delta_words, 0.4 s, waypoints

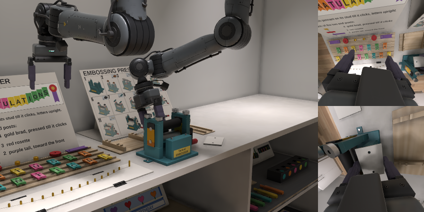R -15 320 1236, 26 93 -27, -65 38 66, 71. L -337 160 1120, -7 99 7, 88 3 46, 94. Base. Camera 413, 0 20 98, 100 -1 0

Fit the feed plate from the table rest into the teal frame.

R up 1 near 1 tipaway 0 L right 0 B500500500
